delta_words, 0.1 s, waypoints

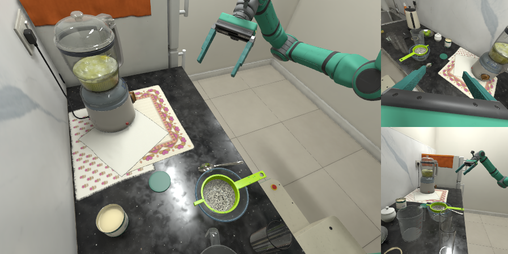R 118 374 568, -42 62 -66, -85 0 53, 119. Camera 668, 6 78 62, 100 -7 0

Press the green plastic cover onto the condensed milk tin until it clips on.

R left 40 down 39 near 62 tipaway 4 cw 2 tipright 3 close 3
